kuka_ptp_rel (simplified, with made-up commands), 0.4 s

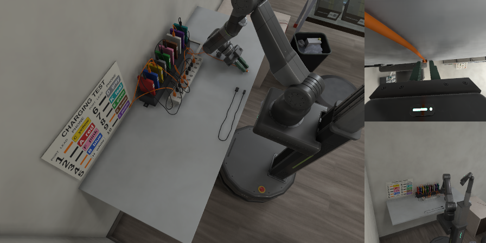R joints 18 62 88 -9 90 -5, 330 -191 17, -86 12 -50, -13 -99 0, 21. Torso joints 485. Base. Camera 276 705 991, 20 -41 -89, -90 -44 0

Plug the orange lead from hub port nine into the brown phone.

PTP_REL {A1 -0.06, A2 0.06, A3 0.00, A4 0.06, A5 0.03, A6 0.03}
GRIP(0.0)
